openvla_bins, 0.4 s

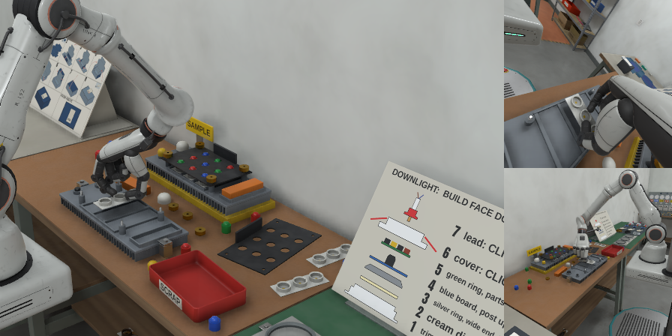R -324 74 1878, -4 91 42, -94 -17 29, 12, tips 24 42 155, 25 87 156, 9 64 89, -15 61 79, -31 60 72. Base. Camera 909, 1 -91 -41

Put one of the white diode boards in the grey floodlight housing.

128 135 130 128 128 128 0 127 125 130 127 131 130 128 128 128 128 128 128 128 128 128 128 128 128
